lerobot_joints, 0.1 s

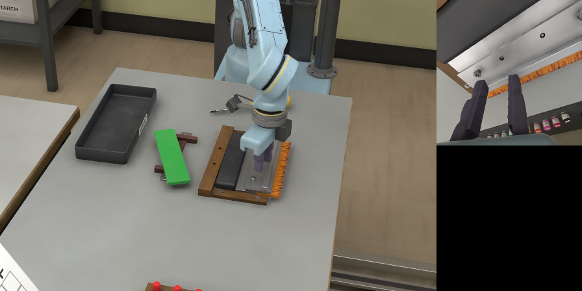R joints -1 37 18 84 -32 72 -70, 617 122 52, 0 0 -100, -95 31 0, 27. Torso joints 412. Camera 1795 258 903, -80 -16 -57, -21 98 3
{"j1.pos": -1.2, "j2.pos": 36.8, "j3.pos": 17.8, "j4.pos": 83.6, "j5.pos": -31.8, "j6.pos": 72.0, "j7.pos": -70.4, "grip.pos": 37, "t1.pos": 412.3}

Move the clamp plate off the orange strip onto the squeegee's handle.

{"j1.pos": -5.7, "j2.pos": 35.3, "j3.pos": 11.9, "j4.pos": 85.8, "j5.pos": -27.1, "j6.pos": 70.0, "j7.pos": -46.2, "grip.pos": 37, "t1.pos": 412.3}
